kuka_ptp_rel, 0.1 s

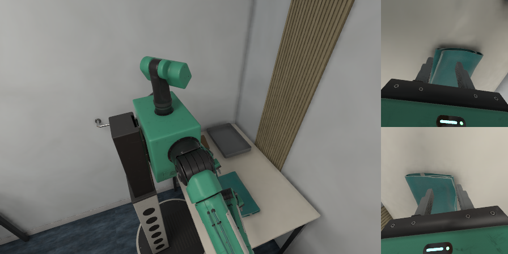R joints 3 61 -60 134 7 -73 -13, 318 -266 73, 38 -3 -93, -92 6 -38, 47. L joints 28 21 -85 119 8 -96 -7, 344 2 74, 38 -3 -93, 92 -6 38, 47. Torso joints 723. Base. Camera -105 -644 1080, 31 72 -62, 91 -41 -2

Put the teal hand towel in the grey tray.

R: PTP_REL {A1 0.81, A2 0.15, A3 0.29, A4 0.64, A5 3.19, A6 -1.43, A7 -0.88}
L: PTP_REL {A1 0.06, A2 -0.15, A3 1.21, A4 0.50, A5 2.76, A6 -1.04, A7 -0.52}
